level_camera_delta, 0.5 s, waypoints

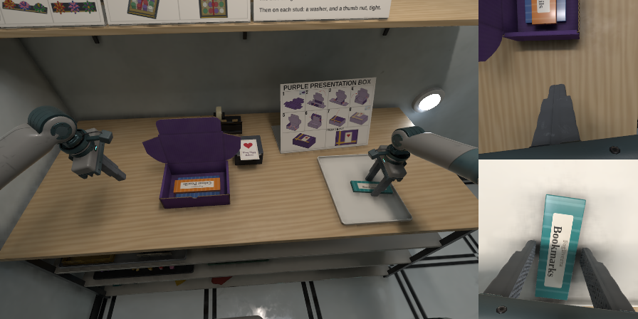R 528 756 512, 1 100 0, 7 0 100, 64. L -381 591 437, 14 98 17, 21 13 -97, 0. Base. Camera 1576, 0 76 65, 100 0 0

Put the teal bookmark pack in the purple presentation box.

R500500500500499501493 L500500500500500500500 B500500500
